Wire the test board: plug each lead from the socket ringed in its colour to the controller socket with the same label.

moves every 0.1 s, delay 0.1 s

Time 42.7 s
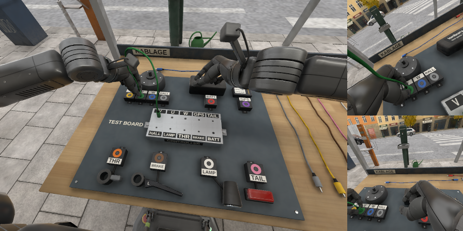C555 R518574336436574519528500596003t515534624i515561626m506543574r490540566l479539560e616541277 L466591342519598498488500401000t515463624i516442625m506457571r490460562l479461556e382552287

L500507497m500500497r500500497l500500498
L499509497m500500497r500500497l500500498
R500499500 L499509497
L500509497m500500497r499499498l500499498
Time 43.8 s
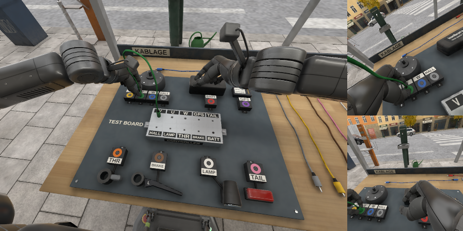C555 R518574337436574519528500596003t515534624i515561626m506543574r490540566l479539560e616541278 L466592343519598499488501401000t515463624i516442625m507455563r490458557l478459551e382553287

L500499499
L500499499
L500498499
hold
Lt503471486i506531484m500500499r500499499
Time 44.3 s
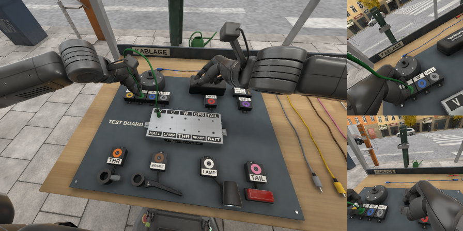C555 R518574336436574519528500596003t515534624i515561626m506543574r490540566l479539560e616541277 L466591342519598499488501401000t515463624i516442625m507455563r489458556l478458551e382553286

Lt502478491i504523489m500499498l500499499
Lt502483494i503518493m500499499
hold
Li502519492m500500501l500500501
hold
L500498499
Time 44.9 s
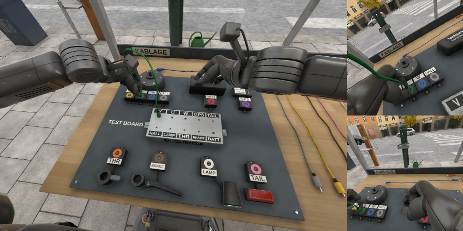C555 R518574336436574519528500596003t515534624i515561626m506543574r490540566l479539560e616541277 L466591342519598499488501401001t515464624i516442626m507454562r490457555l478457550e382553286

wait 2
Lt501491497i500510496
Lt500499500i499500500
Lt500501500i500499500
L500498499t500501500i501499500
Lt500502500i501498500
Lt500503500i500498500r500500501
Li500497500
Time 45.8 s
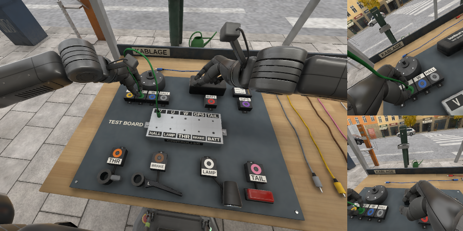C555 R518574336436574519528500596003t515534624i515561626m506543574r490540566l479539560e616541277 L466591343519598499488501401005t515467625i518439626m507454562r490457555l477457551e382553286

Li499499500m500501504r500502504l500501501
Li498499500m500501506r500501504l501502503
Lr500502506l501503506
R504493497500499499500t500495500i499505500 L498496499t500503500i499498500m500500504r500501503l501501503
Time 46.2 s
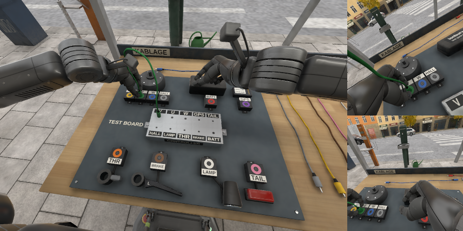C555 R518574336436574519528500596003t515534624i515561626m506543574r490540566l479539560e616541277 L466591343519598499488501401007t515469625i516437626m507455567r490458559l478459553e382553286

R511483495499499496500 L494490499r500500502l501502503
R518472493499498494500 L489482500m500500502r500500502l501501503
R522465491498497492500i500502500 L485476501m500500502
R525461490498496491500 L483470501m500500502r500500502
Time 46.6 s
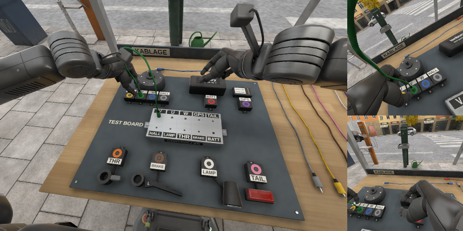C555 R523566334440578517526500596010t515529624i515566626m506544575r490540566l479539560e618537274 L463586343519598499489501401011t515471625i516435626m507455570r490459563l479461558e380552284

R526461490498496490500e507477480 L484464500500500499500i499500499m500500502r500500502l500500501
R524464491498497491500 L489458498499500498500m500500502
R521467492498497492500 L495452495499500497500e500482498
R515477494498498495500 L502450493499500497500m499500502r500501501e504483504
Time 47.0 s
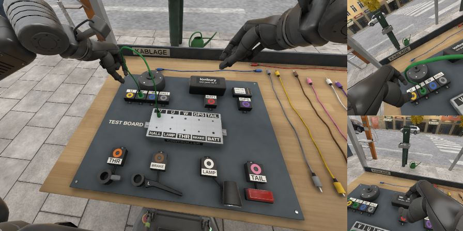C555 R533552331450586512522499598011t515529624i515566626m506544575r490540566l479539560e622528266 L457571343521598498489501401011t515471625i515435625m507456572r490459565l478461559e378548281

L507450492499500496500e508483508
R502497498 L511455492499500496500m500501501e508485509
L510460492499500496500
R500499499 L507472494
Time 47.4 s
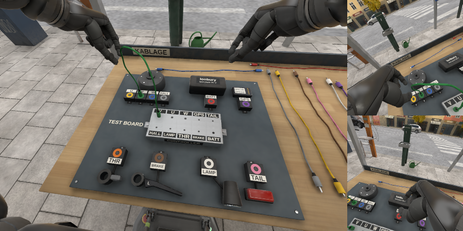C555 R536548330453588510520500598011t515529624i515566626m506544575r490540566l479539560e622526264 L460552340527596497489500401011t515471625i515435625m506456574r490460566l478461559e380541283

L503486496
hold
hold
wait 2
R509503508499500494500 L505503507501499505500
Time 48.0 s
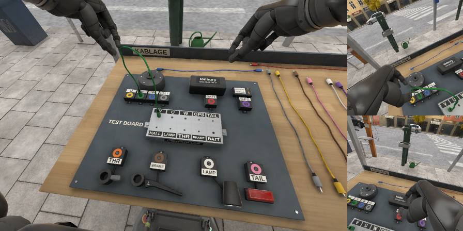C555 R536547330453588510520500598011t515529624i515566626m506544575r490540566l479539560e622526264 L462547339528596496489500401011t515471625i515435625m507457574r490460566l478461559e382538285

R519508518498500487500 L509508517502498510500
R528512527497500482500 L514513525503497515500
R533515532497500479500 L515516530503496518500
R535517535497499477500e486494515 L517518532503496520500
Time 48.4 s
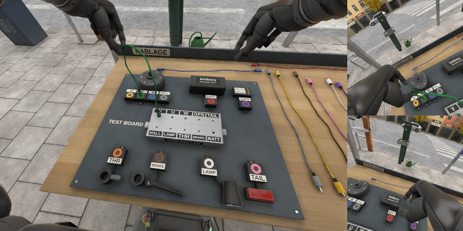C555 R543551337467594508520499598011t515529624i515566626m506544575r490540566l479539560e620525267 L464551345516599499491500400011t515471625i515435625m507457574r490460566l478461559e388536292

R537518536496499475500e483491516 L518519534503496521500
R538518537497500474500 L518519535503496521500
R538519538497500473500 L518520535503496522500e548492525
R537520538497500474500 L518521535502496522500e552491522
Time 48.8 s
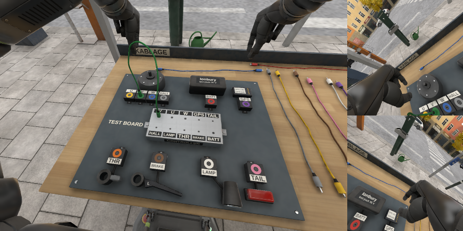C555 R559559352500600502519498598011t515529624i515566626m506544575r490540566l479539560e613523273 L470558360487599502496502400011t515471625i515435625m507457574r490460566l478461559e405532303

R537520538497499474500 L518521535502496522500
R537520538497499474500 L518522535502496522500
R537521539497499474500 L518523535501497522500
R537522539497499474500 L518523535501497521500
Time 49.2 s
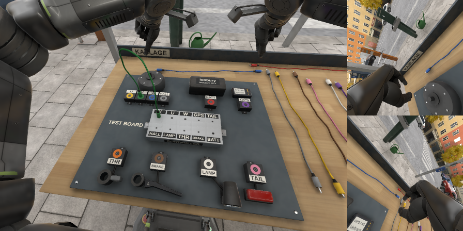C555 R576568368536593497516497599011t515529624i515566626m506544575r490540566l479539560e604524283 L476568375457590502501503400011t515471625i515435625m507457574r490460566l478461559e427531312

R536523537497499475500 L517523533501497520500
R530525531498498478500 L514525528501498518500
R524527525499498482500e478520517 L511527523500498514500
R516529517500499488500 L507529515500499510500
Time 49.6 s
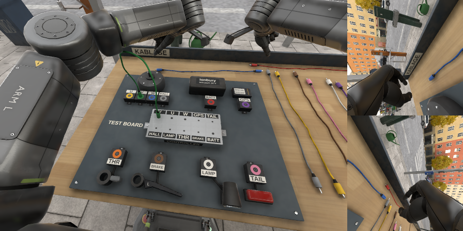C555 R592577383565575493514497599011t515529624i515566626m506544575r490540566l479539560e593530292 L482577388433574500505504400011t515471625i515435625m507457574r490460566l478461559e453537315

R509529511500499493500 L503530509501500506500
R503527504500499496500 L500528503e511527501
R499521500 L499523500500500500500e504525500
R498512499501500500500 L498514499
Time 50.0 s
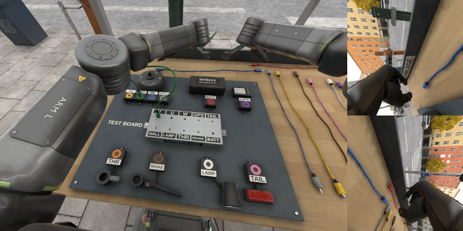C555 R597589388574567493512497599011t515529624i515566626m506544575r490540566l479539560e588538296 L484588393426567499506505400011t515471625i515435625m507457574r490460566l478461559e464547314

hold
hold
hold
hold
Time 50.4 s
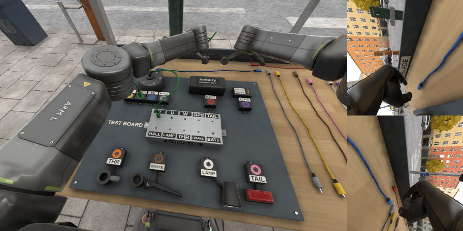C555 R597592388574567494512496599011t515529624i515566626m506544575r490540566l479539560e588539296 L484592393426567498506504400011t515471625i515435625m507457574r490460566l478461559e464550315

hold
R498498499 L497499499
R497498499
hold
hold
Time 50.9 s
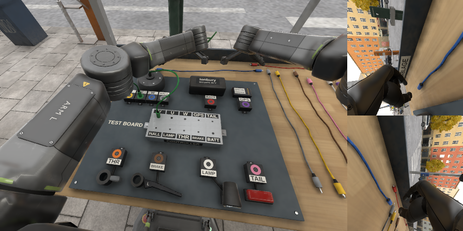C555 R597592388574567494512496599011t515529624i515566626m506544575r490540566l479539560e588539296 L483592393426567498506504400011t515471625i515435625m507457574r490460566l478461559e464550315

hold
R500504499500499500500 L499504498
R500510499 L498510499500501500500
R501515499500498500500 L498514499e500515500
R501515500 L498515499e500517499
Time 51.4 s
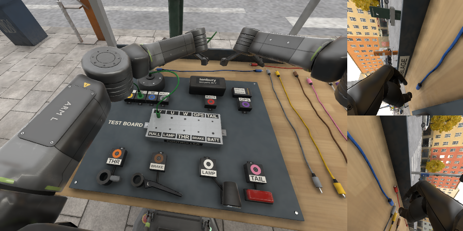C555 R597594388574567494512496599011t515529624i515566626m506544575r490540566l479539560e588541296 L483594393426567499505504400011t515471625i515435625m507457574r490460566l478461559e463552315

R500515500 L498516499500501500500e501517499
R499514499500499499500 L498514499e502515499
R499511499 L499511499
R500509498 L499509499
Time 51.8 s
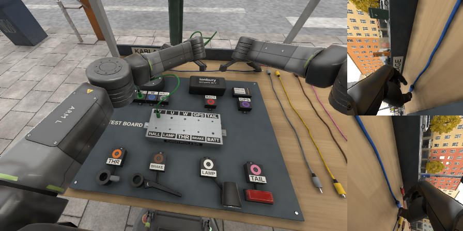C555 R597601389574567495510496599011t515529624i515566626m506544575r490540566l479539560e588544297 L483601393426567499504504400011t515471625i515435625m507457574r490460566l478461559e463558315

R500505499 L499506499
R499504499 L499505498
R499503499 Lt501500500
L498503499
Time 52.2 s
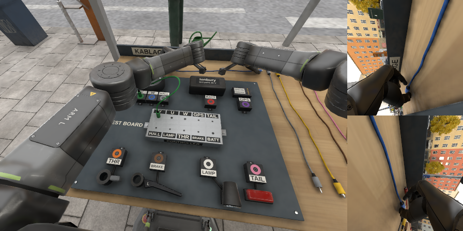C555 R597604389575566496509496599010t513530624i515566626m506544575r490540566l479539560e588546297 L483604394426567500504504400010t513471624i515435625m507457574r490460566l478461559e463560315

Rt503499501 Lt503501500
Rt503502501i500497500 Lt503498500i500502500
Rt502504500i500495500 L498503499500500500500t503496500i501504500
Rt503506500
Rt503506500i501494500 Lt503495500i501505500
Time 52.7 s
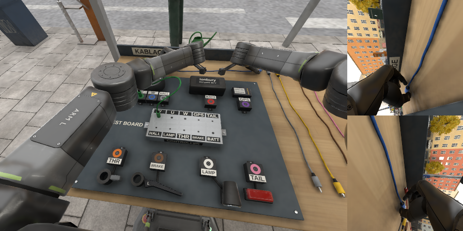C555 R597604389575566496509496599009t512530625i515565626m506543574r490540566l479539560e588546298 L483604394425567500504505400009t512470624i515435625m507457574r490460566l478461559e464560315

Rt502506500i501493500 Lt503495500i501506500
Rt502506499i501492499
Rt502506500i501490499 Lt502495500i501507499
Rt502502500 Lt502495500i501509499
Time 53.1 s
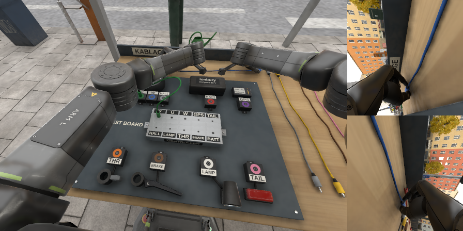C555 R597604390575566496509495599002t513536625i515562627m506543574r490540566l479539560e587546298 L483604394425566501504505400005t513466624i515437626m507457574r490460566l478461559e464560315

Rt502504498i502490497m500500499r500500499l500500499 Lt502495500
Rt502509497i502487495m500500497r500500497l500500497 Lt502495500i501509499
Rt503512496i503484494 Lt502496498i501508497
Rm500500497r500500497l501500497 Lt502492497i502512496m500500498r500499498l501499499
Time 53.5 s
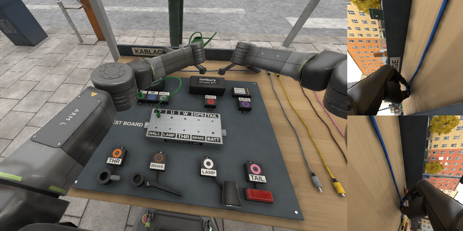C555 R597604390575566496509495599000t514536624i515560627m506544573r490540565l479539559e587546298 L483603394425566501504505400001t513464625i515439627m507457574r490460566l478461559e464560315

Rt502512496m500500497r500500497l501501498 L497503498t503488495i503516494m500500497r500500497l501499497
R499499498m500500497r500500497l501501498 L498500498m500500497
R498495498m500500497r500500497l500500498 L499496498t502490497m500500497r500500497l501500497
R498490498m500500497r500500497l500500498 L500491498m500500497r500500497
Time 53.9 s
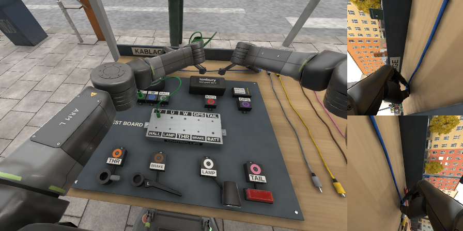C555 R597604389575566496509495599000t514537624i515560626m507544570r490540561l479540556e588546297 L483603394425566501504505400000t514462624i515439626m507456571r490460563l479461557e464560315

R497485498t502510497i502487496m500500497l500500498 L501486498m500500497l500500498
R498488498t501506498i501491497m500500497r500501498l500501498 L500488498t501492498i501510497m500500497r500500497l500500498
Rt501505499i501492498m500501498 Lt501494498i501507498m500500497
R499499499t501506498r499502500 Lr500499498l500499499
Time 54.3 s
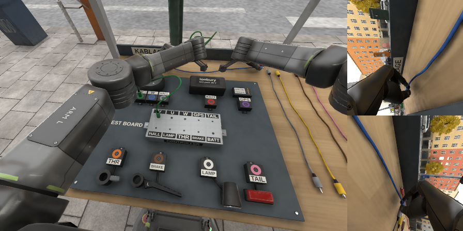C555 R597600389575566496509496599000t514536624i516559626m507544566r490540558l479540553e588544296 L484600393426567500504504400000t514464624i516441626m507456568r490460560l479461554e463558314

Rt501507498m500500501l500500501e496498501 Lt500493498
Rr500501501 Lr500498500
hold
hold
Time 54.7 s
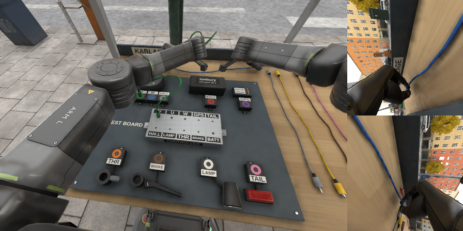C555 R597600389575566496509496599001t514536625i516559627m507544566r490542558l478541553e588543297 L484600393425567500504504400001t514464624i516441626m507456566r490459559l479460553e463558314

R499487499500501502500t501509497i501491497 L499488499500498498500t501491497i501508497
R499475499499503504500t501510497i501490497m500500499r500500499l500500499 L499475499499497497500t501490497i501509497m500499499r500500499
R499462499499504505500 L499463499499496495500r500500498l500499499
R497458498499505507500m500501498r499501498 L499458498499495493500m500499498
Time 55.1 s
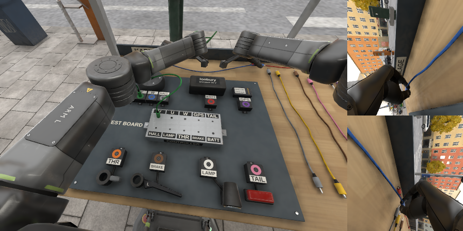C555 R596595389573568494511497599001t514536624i516559626m507544566r490542559l478541553e588540296 L484595393427568498506504400000t514464624i516441626m507456566r490458559l479460553e464555314

R495453496500506510500 L497453495499494490500
R493450491501507513500e499477495 L495451491500494487500
R491449484503509517500e505474491 L492450486501493483500
R487450478504509521500e512475486 L490451481503493479500e463474502
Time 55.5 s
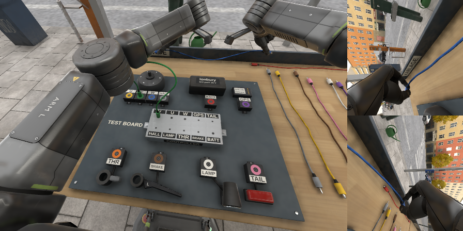C555 R594577387562578488519499598001t514536624i516559626m507545564r489543557l478541552e588532294 L484577392437577492514501401001t514464624i516441626m507455564r490458557l478459552e462545315

R484452472506509524500e519477482 L488452476504493476500i502510497r499499499l500500499
R481452468508509525500t501511497i502489497l501501499 L487453471505494474500t501488496i502512496m500500499
R478455464509508526500t501512496i502487496m500500499r500500499 L488455467506496473500t501486496i502514496
R475458461509507526500t501514496i502486495l500501499 L488458465506497472500t501485495i502515495e446493493
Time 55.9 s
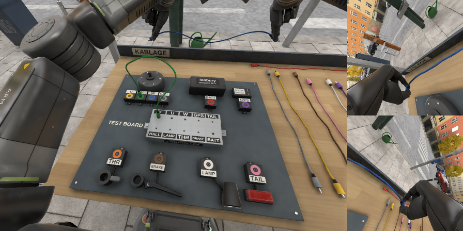C555 R588559377532594490532499595001t514536624i516559627m507545564r489543557l478541552e597522287 L481559383466594493524501403001t514464624i516441626m507455564r490457557l478459551e444537315

R471461459510506526500t502516495i503484494 L489461463506499472500t502483494i503517494r500500499e445487488
R467465458510504526500t502517494i503483493m500500499e529496471 L491465461506500473500t502482493i503519493e444486483
R462469457511501527500t502519493i503481493e528500471 L495470459506503472500e449496482
R458475458511498526500e525505474 L500476459506505473500e457509484
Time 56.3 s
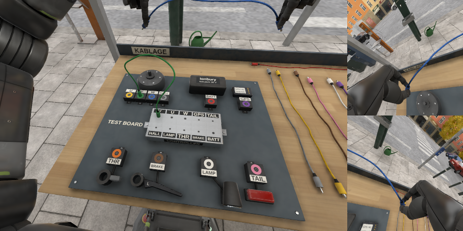C555 R575542361496600503540499592001t514536625i516558626m507545563r490543556l478542551e610518274 L478542368504600502526501403000t514463624i516441626m507455563r490457556l478459551e421532310

R455482461510495525500e522510479 L505482461505508473500e464519488
R452485465509492525500e518512484 L511485463504510474500e470521489
R451490470507490523500e513513490 L515490466502513476500
R451492473506488522500e509513495 L518493469501515478500e485526495
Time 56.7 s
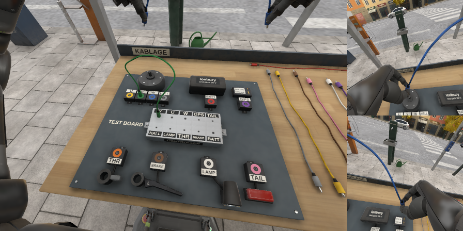C555 R556533346461591515534499594000t514536624i516558626m507545563r490543556l478542551e620522265 L482534353541591508516501401000t514463624i516441626m507455563r490457556l478459551e405537305

R455495478504488519500 L517495474500514481500e489528497
R465496483503490515500 L515496480499511485500
R479498490502494509500 L509497488499507491500t501485495i503516494l500499500
R492499495t501513496i502486495r500501499 Lt501491497i502511496m500500499
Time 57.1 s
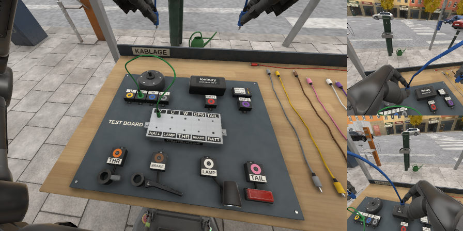C555 R537530337437576513520500598000t514536624i516558626m507545563r490543556l478542551e622526264 L489531342564577499498500400000t514463624i516441626m507455563r490457556l478459551e400547303

Rt501509497i502491497 Lt501492498i502510497
Lm499500500l501500500
Rr500500501 Li501509497m500500501
Rm500500501
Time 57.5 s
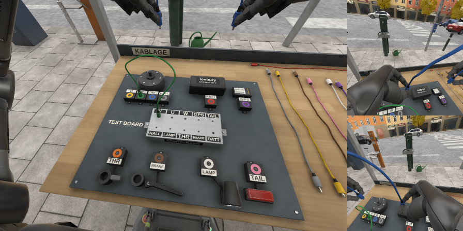C555 R535530336434574512518500598001t514536624i516559626m507545563r490543556l478542551e623527264 L490530341567575497496500400001t513464625i516441626m507455562r490457556l478458551e400548303

hold
R500500499 L501500499
L502500499
hold
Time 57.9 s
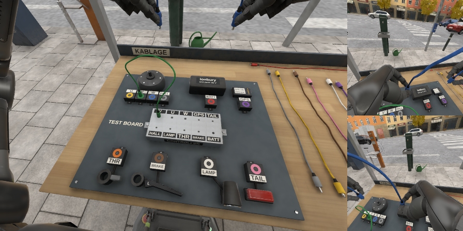C555 R535530336434574512518500598001t514536624i516559626m507545564r490543557l478542551e623527264 L490531341567575497496500400001t513464625i516441626m507455563r490457556l478458551e400548303

hold
R500499499
hold
B497503500
B488511500
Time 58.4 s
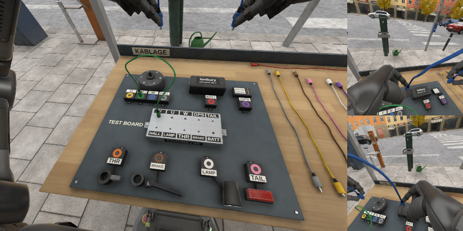C555 R535530336434574512518500598001t514536624i516559626m507545564r490543557l478542551e623527264 L491531341567575497496500400001t513464625i516441626m507455563r490457556l478458551e400548303

B476521500
L494497494501500499500 B467529500
B463532501
B465530501
